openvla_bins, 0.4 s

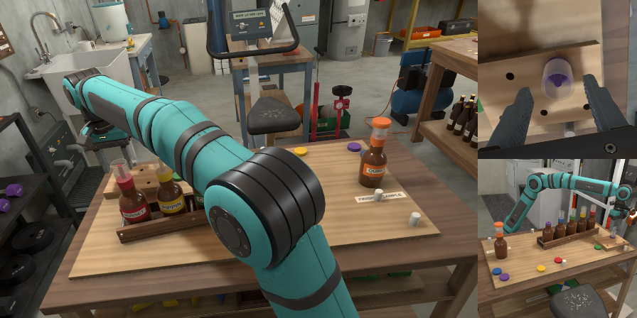R -333 20 820, 9 82 56, -99 15 -7, 52. Camera 553, -8 -82 -56

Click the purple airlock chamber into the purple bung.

131 151 143 128 128 128 122
